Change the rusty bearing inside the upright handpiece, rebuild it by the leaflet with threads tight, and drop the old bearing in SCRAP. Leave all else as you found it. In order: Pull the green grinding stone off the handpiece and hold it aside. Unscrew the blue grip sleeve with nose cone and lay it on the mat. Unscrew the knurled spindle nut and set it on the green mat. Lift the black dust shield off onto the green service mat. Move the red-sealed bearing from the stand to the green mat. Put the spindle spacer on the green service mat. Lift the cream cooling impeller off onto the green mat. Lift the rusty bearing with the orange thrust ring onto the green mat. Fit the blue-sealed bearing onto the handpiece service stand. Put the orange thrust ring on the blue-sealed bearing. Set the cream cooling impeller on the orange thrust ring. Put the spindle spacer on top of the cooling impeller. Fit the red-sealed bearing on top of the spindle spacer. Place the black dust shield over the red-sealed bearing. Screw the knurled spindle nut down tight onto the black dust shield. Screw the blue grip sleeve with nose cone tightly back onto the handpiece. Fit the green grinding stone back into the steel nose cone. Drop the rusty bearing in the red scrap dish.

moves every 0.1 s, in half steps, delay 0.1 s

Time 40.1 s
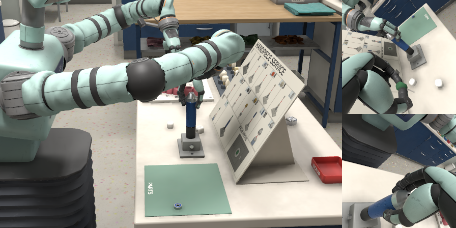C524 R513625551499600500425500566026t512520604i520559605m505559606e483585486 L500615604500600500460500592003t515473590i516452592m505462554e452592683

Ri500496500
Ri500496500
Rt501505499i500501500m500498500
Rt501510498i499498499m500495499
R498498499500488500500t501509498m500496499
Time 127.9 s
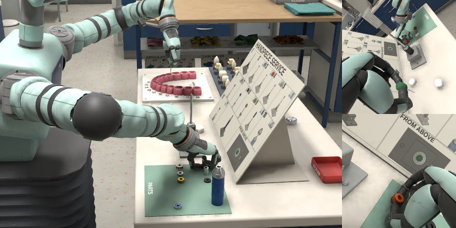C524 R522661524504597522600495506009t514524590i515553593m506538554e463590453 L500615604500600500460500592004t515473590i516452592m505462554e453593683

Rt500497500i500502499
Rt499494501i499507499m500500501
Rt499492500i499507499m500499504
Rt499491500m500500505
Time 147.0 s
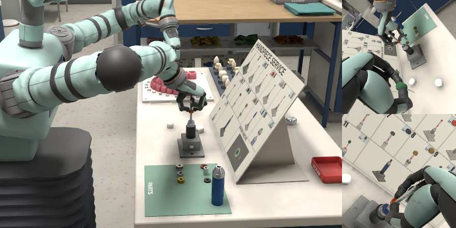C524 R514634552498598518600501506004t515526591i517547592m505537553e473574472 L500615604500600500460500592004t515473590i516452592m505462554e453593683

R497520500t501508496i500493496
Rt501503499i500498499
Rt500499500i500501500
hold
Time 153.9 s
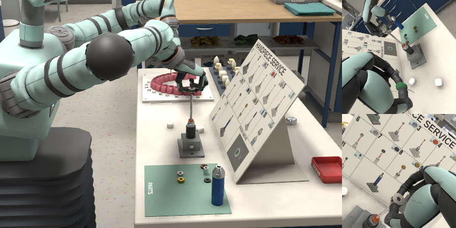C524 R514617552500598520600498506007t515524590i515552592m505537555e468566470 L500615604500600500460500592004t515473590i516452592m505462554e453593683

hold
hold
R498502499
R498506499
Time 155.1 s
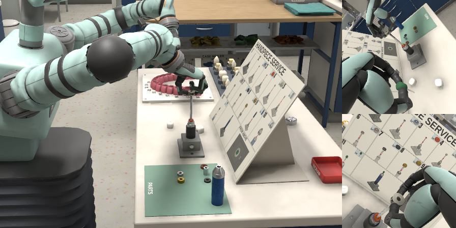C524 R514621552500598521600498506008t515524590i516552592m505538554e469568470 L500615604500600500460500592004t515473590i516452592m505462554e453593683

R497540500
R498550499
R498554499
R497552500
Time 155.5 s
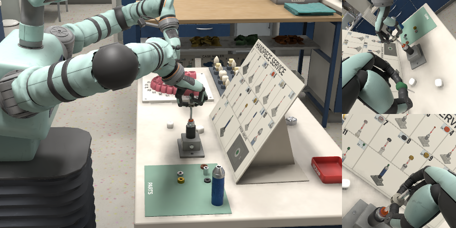C524 R514631552500598521600498506008t515524590i516552592m505538554e471573470 L500615604500600500460500592004t515473590i516452592m505462554e453593683

R497542500
R498526499t500502499i500496498
R496512499t500501500i500499500
Rt500499500i500501500
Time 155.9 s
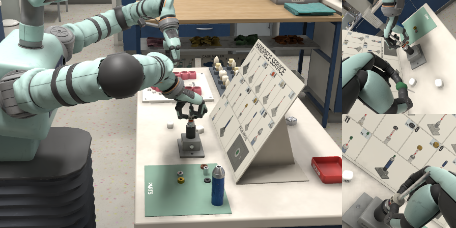C524 R513638552500598521600498506008t515524590i515552592m505538554e473576470 L500615603500600500460500592004t515473590i516452592m505462554e453593683

R497498500i500501500
Rt499497500i500502500
Rt499497500i500503500
Rt499494500i499507500m500500501
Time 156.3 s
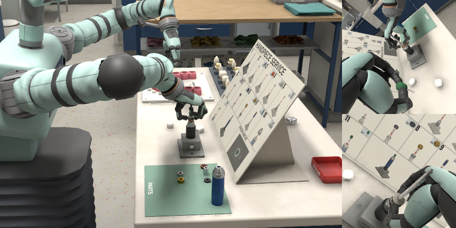C524 R513638552500598521600498506012t514522590i515554592m505538554e473576470 L500615604500600500460500592004t515473590i516452592m505462554e453593683

Ri499507500m500499504
Rm500499506
Rm500499506
Rm500500505
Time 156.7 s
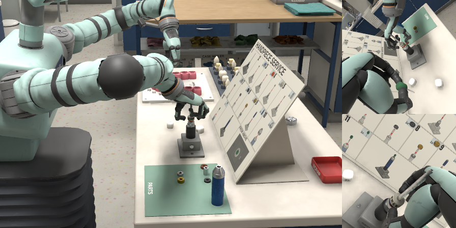C524 R513638552500598521600498506019t514517590i514561592m505537559e473576470 L500615604500600500460500592004t515473590i516452592m505462554e453593683

Rm500500503
hold
hold
R498488489
R500480473
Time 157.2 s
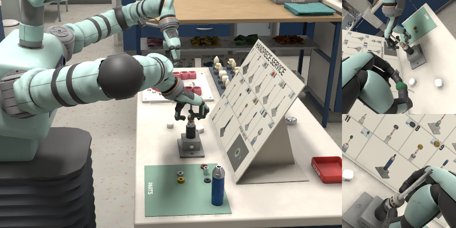C524 R513638551500598521600498506019t514517590i514561592m505537562e472576469 L500615604500600500460500592004t515473590i516452592m505462554e453593683

R503484448
R505498425
R511514412
R520526411t500503500i500497500
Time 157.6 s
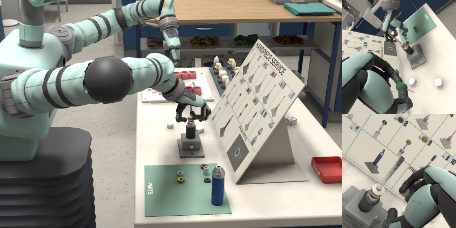C524 R515637539501598521600498507019t514517590i514561592m505537562e464577458 L500615604500600500460500592004t515473590i516452592m505462554e453593683

R523534416t500502500i500498499
R524540421500502500500t500504499i500496498m500500498
R522546435t500501500i500499500m500500501e481516479
R516548450t500501500i500498500m500500499e493514490
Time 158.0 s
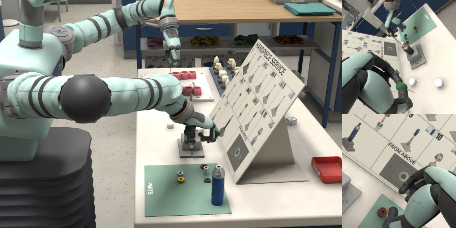C524 R520645521500598521600498506015t514520590i514558591m505537561e457582450 L500615603500600500460500592004t515473590i516452592m505462554e453594683

R508544471i500500501m500500501e502524494
R503538490i500499500e508522499
R498522499t500503499i500496499m500500498
R497504500t500501500i500500501m500500501
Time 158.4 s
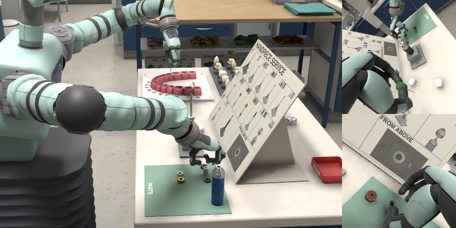C524 R522655515500598521600498506014t514520590i514557591m505537562e457585449 L500615603500600500460500592004t515473590i516452592m505462554e453593683

R497498500i500501500m500500501
hold
Ri500501500
R499504502
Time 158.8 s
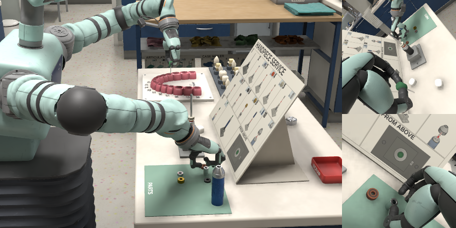C524 R522655515501598521600498506013t514522590i514558591m505537563e457585449 L500615603500600500460500592004t515473590i516452592m505462554e453593683

R499510502
R497512500
R497510500
hold
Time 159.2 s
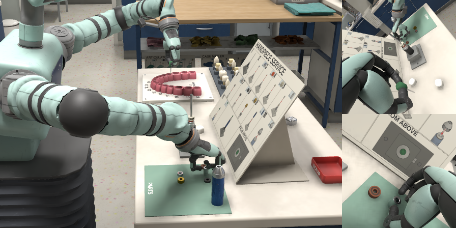C524 R522659515500598521600498506013t514521590i514558592m505537563e458587449 L500615603500600500460500592004t515473590i516452592m505462554e453593683

hold
Rt500503500i500497500
Rt501505500i501495500
hold
Ri501495500
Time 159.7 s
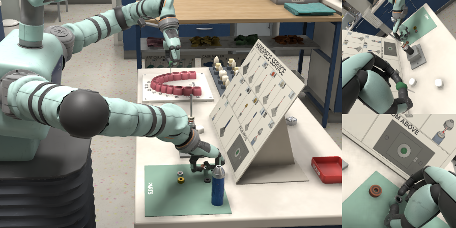C524 R522659515501598521600498506008t514525590i515554592m505537563e458587449 L500615604500600500460500592004t515473590i516452592m505462554e453593683

Ri500495500
Rt500501500i500495500
Rt500502500i500495500
Rt500499499i500499499
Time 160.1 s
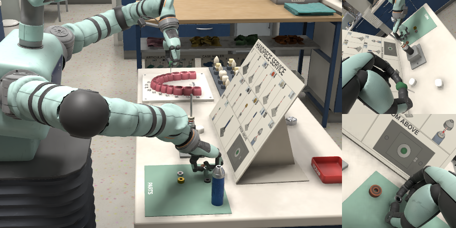C524 R522659515501598521600498506004t515526591i515549592m505537563e458587449 L500615603500600500460500592004t515473590i516452592m505462554e453593683

Rt500501498i500498498m500500498
Rm500500497
Rt500503499i500497499
Rm500500497
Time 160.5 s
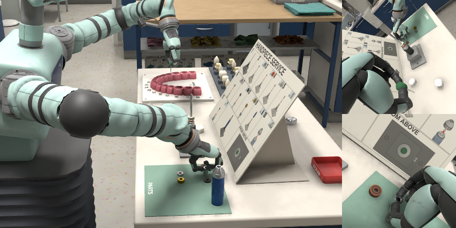C524 R522659515501598521600498506004t515526589i515549591m505537560e458587449 L500615603500600500460500592004t515473590i516452592m505462554e453593683

Rm500500497
Rt500503500
Ri501497499m500500497
hold
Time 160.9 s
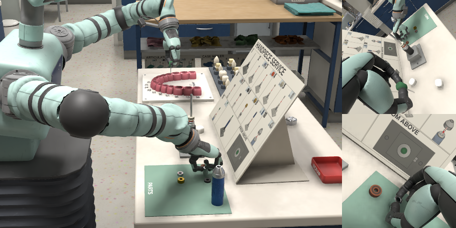C524 R522659515501598521600498506004t514527590i515549592m505537557e458587449 L500615603500600500460500592004t515473590i516452592m505462554e453593683

R497488500
R497476500
R497458500
R498442503
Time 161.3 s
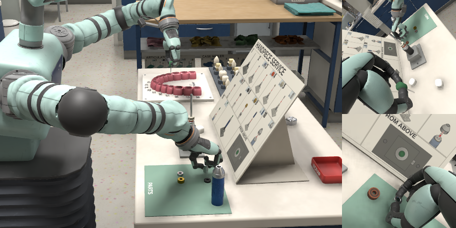C524 R522654515501598521600498506003t514527590i516548592m505537556e456585448 L500615603500600500460500592004t515473590i516452592m505462554e453593683

R493428520
R489418539
R486412551
R485410558
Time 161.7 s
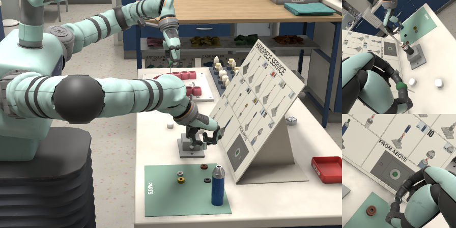C524 R520637522501598521600498506003t514527590i516548592m505537556e456578451 L500615603500600500460500592004t515473590i516452592m505462554e453593683

R484410560e518454537
R483414562e518454540
R482420563
R482430566t501503499
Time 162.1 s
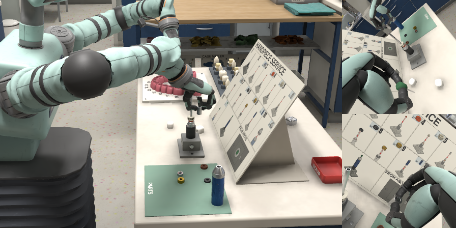C524 R517619536501598521600498506003t514527590i516548592m505537556e460568459 L500615604500600500460500592004t515473590i516452592m505462554e453593682

R482456570
R483482569
R486500551
R489510529
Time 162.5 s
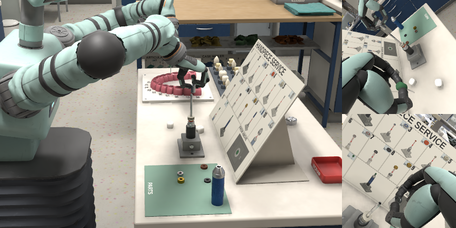C524 R514614550501598521600498506003t515527590i516548592m505537556e466564469 L500615604500600500460500592004t515473590i516452592m505462554e453593682

R495508511
hold
hold
hold
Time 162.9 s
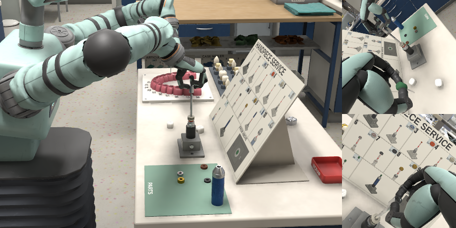C524 R514615552501598521600498506003t515527590i516548592m505537556e467564470 L500615604500600500460500592004t515473590i516452592m505462554e453593683

R498500499
R498504499
R498504499
R498504499
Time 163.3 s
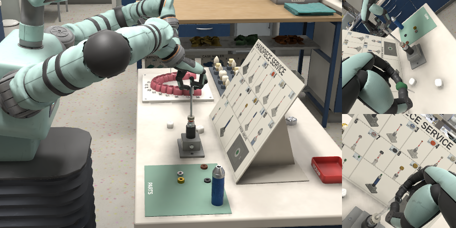C524 R514616552500598521600498506003t515527590i516548592m505537556e467565470 L500615604500600500460500592004t515473590i516452592m505462554e453593683

hold
hold
hold
R497508500
R497520500
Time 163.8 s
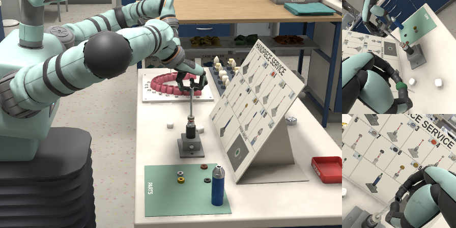C524 R514617552501598521600498506003t515527590i516548592m505537556e467565470 L500615604500600500460500592004t515473590i516452592m505462554e453593683

R498534499
R497544498
R497548498
R498546499
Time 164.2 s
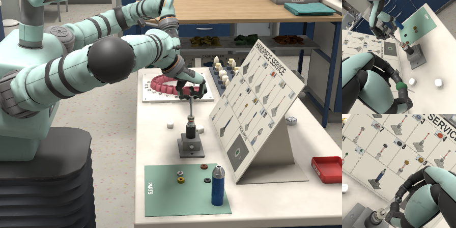C524 R514626552501598521600498506003t515527590i516548592m505537556e470570470 L500615604500600500460500592004t515473590i516452592m505462554e453593683

R498534499
R498520499t501503499i500498499
R497510500t500501500i500499500
Rt500499500i500501500
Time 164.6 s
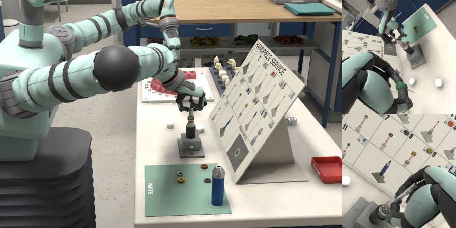C524 R514633552501598521600498506004t515527590i516548592m505537556e472572470 L500615604500600500460500592004t515473590i516452592m505462554e453593683

Rt500498500i500501500
Rt500498500i500502500
Rt500497500i500503500
Rt499494501i499508500m500500501
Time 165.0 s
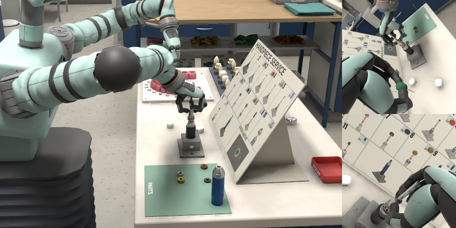C524 R514633552501598521600498506006t515525591i516550592m505537556e472572470 L500615604500600500460500592004t515473590i516452592m505462554e453593683

R497496498t499496500m500500504
Rt500498500m500500505
Rt500501499m500500505
hold
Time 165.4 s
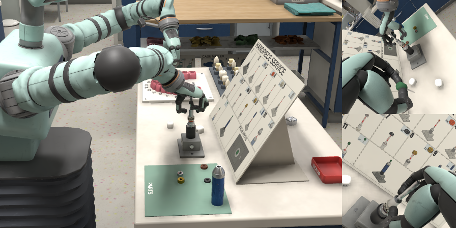C524 R514633552501598521600498506014t514520591i515557592m505537560e471572470 L500615604500600500460500592004t515473590i516452592m505462554e453593683

Rm500500502
hold
hold
R499488484
R500480466
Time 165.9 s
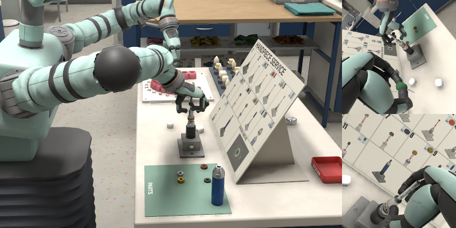C524 R514632550501598521600498506013t514521590i515558592m505537562e471572469 L500615604500600500460500592004t515473590i516452592m505462554e453593683

R499488440
R498504417
R488528410
R477550415t499498500i499502499
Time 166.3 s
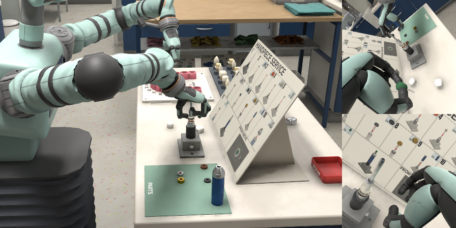C524 R513634534501598521600498506013t514521590i515558592m505537562e461575456 L500615604500600500460500592004t515473590i516452592m505462554e453593683

R470560422
R468564428
R471564440t500499500
R477564454e476520478
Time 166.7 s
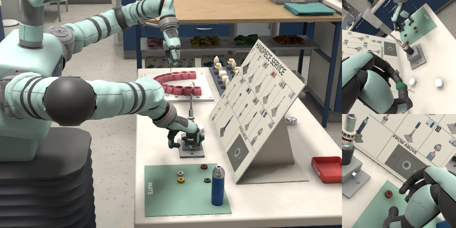C524 R507648519501598521600498506016t513520590i514560591m505537562e450581445 L500615603500600500460500592004t515473590i516452592m505462554e453593683

R485556472
R494544488
R497526498
hold
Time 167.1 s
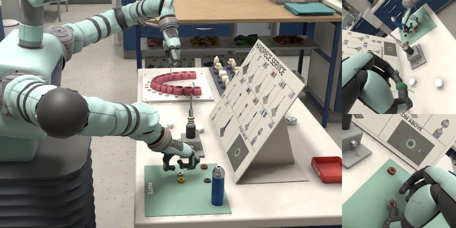C524 R505658515501598521600498506016t514519590i514560591m505537562e449585444 L500615603500600500460500592004t515473590i516452592m505462554e453593683

hold
hold
R499504502
R499512502
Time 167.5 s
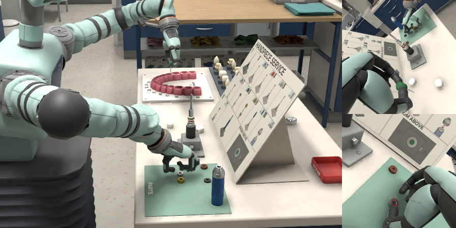C524 R505659515501598521600498506016t514519590i514560591m505537562e450585444 L500615603500600500460500592004t515473590i516452592m505462554e453593682

R500512500
R500508500
R499504502
hold
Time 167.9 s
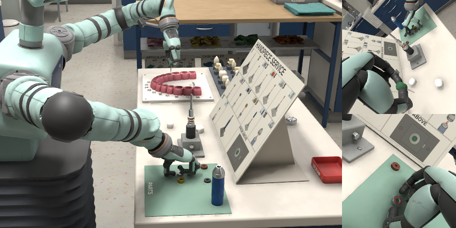C524 R506661515501598521600498506016t513519590i514560591m505537562e451586444 L500615603500600500460500592004t515473590i516452592m505462554e453593682

hold
Rt501502501i500498500
Rt501504501i500496501
Ri500496501
Ri501495500
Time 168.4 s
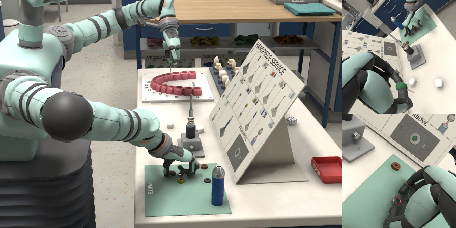C524 R505661515500598521600498506014t514520590i514557592m505537562e451586444 L500615603500600500460500592004t515473590i516452592m505462554e453593682

Rt501503500i501495500
Rt501503500i501495500
Rt500498500i500495500
Ri500495500
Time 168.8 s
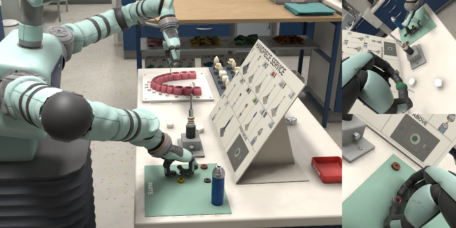C524 R505661515500598521600498506009t514523590i515552592m505537562e451586444 L500615603500600500460500592004t515473590i516452592m505462554e453594682

Ri501495500
Ri501495500
Ri501495500
Rt500501500i500499499
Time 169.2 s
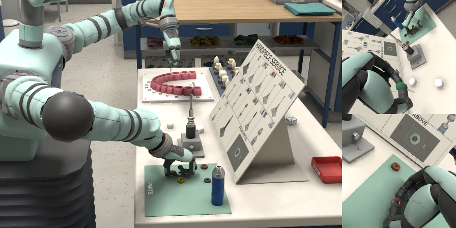C524 R506661515501598521600498506009t514521590i516547592m505537562e451586444 L500615604500600500460500592004t515473590i516452592m505462554e453593682

Rt500504500i500498498m500500498
Rm500500497
Ri500496498
Ri501495498m500500497
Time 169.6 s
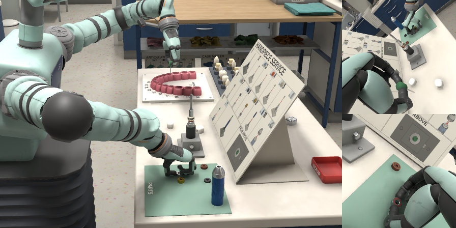C524 R505661515500598521600498506007t514523590i515548592m506537560e451586444 L500615603500600500460500592004t515473590i516452592m505462554e453593682

Rt500502499m500500497
hold
Rm500500497
R498498499
R498490499
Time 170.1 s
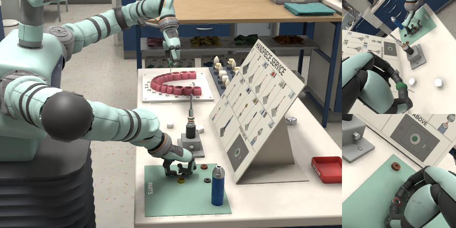C524 R505661515500598521600498506006t514523590i516548592m506537556e451586444 L500615603500600500460500592004t515473590i516452592m505462554e453594682

R499478502
R498458503t500501499i501496498
R498440506t500500499
R500426520i500497498m500500501
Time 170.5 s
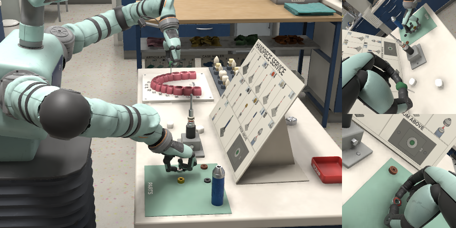C524 R506655515501598521600498506006t515523590i516548592m506537555e448583444 L500615603500600500460500592004t515473590i516452592m505462554e453593683

R505416538i500496498
R510412551m500500502
R511410560e532458538
R512410563
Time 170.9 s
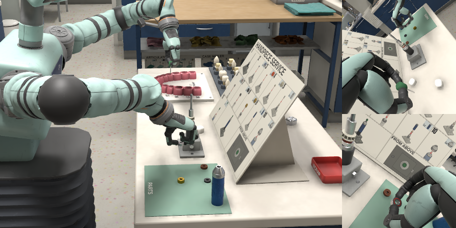C524 R507637524500598521600498506007t515522590i515547592m506537556e452575449 L500615603500600500460500592004t515473590i516452592m505462554e453593682

R512412563
R511418564t500502499
R511428567m500500499
R513456571t500503499i501496498
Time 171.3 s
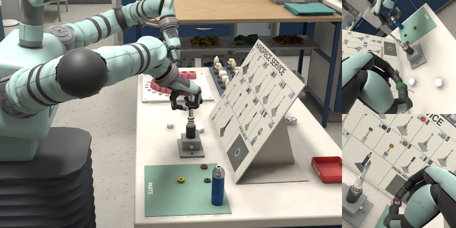C524 R510619538500598521600498506007t515523590i515547592m506537557e460567460 L500615604500600500460500592004t515473590i516452592m505462554e453593682

R514484569i501495498m500500498
R510500551
R506508529
R500506510t499501499i500495497m500501499
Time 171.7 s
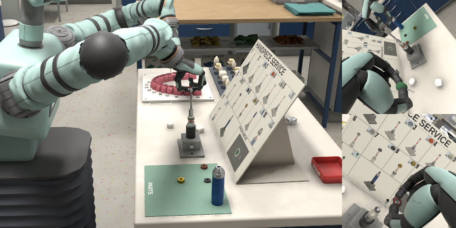C524 R513616551500598520600499506006t515523591i516548593m506537555e467565470 L500615604500600500460500592004t515473590i516452592m505462554e453593682

R497500500t499500499i500496498m500501500
Rm500500501
Ri501496498
Rm500499502
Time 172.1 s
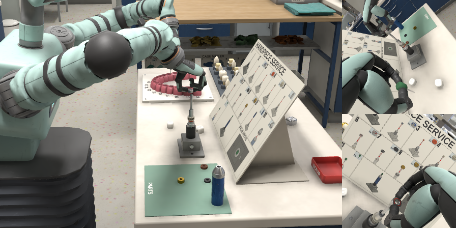C524 R514617552501598521600498506007t514523590i515547592m506537555e467565470 L500615604500600500460500592004t515473590i516452592m505462554e453593683

hold
R500500500
R502504501
R502504501
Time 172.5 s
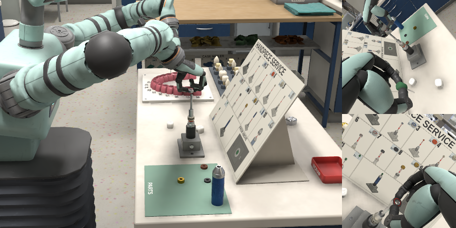C524 R514618552501598521600498506007t514523590i516547592m506536557e468566470 L500615604500600500460500592004t515473590i516452592m505462554e453593683

hold
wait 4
R497498498
hold
hold
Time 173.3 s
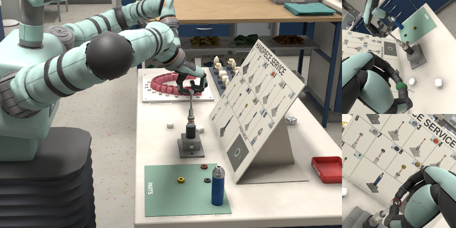C524 R514618552501598521600498506007t514523590i516547592m506536557e468566470 L500615604500600500460500592004t515473590i516452592m505462554e453593683

hold
R498500499
R498502499
R498502499
hold
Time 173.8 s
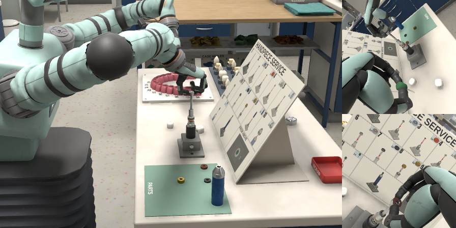C524 R514619552501598521600498506007t514523590i516547592m506536557e468566470 L500615604500600500460500592004t515473590i516452592m505462554e453593683

hold
hold
R497508498
R498522499
R498536499
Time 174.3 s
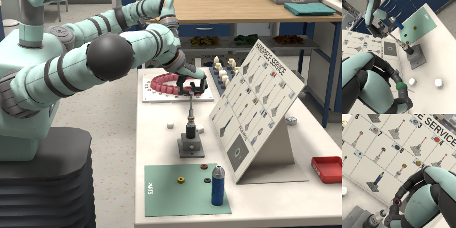C524 R514621552501598521600498506007t514523590i516547592m506536557e469567470 L500615604500600500460500592004t515473590i516452592m505462554e453593683

R497542498
R497534498
R498524499t500501500i500498499e507506507
R497510500i500499500e504500505
